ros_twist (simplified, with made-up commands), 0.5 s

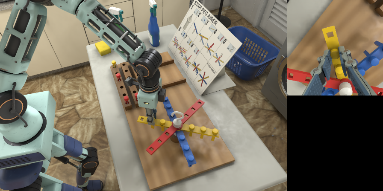R 485 -19 128, 0 1 -100, 44 90 0, 19. Base. Camera 419 -509 843, 6 65 -76, 98 -18 -8

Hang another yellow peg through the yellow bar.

twist: {linear: {x: 0.000, y: 0.000, z: 0.000}, angular: {x: 0.00, y: 0.00, z: 0.00}}
gripper: {position: 0.036}
cmd_vel: {linear: {x: 0.000, y: 0.000}, angular: {z: 0.000}}
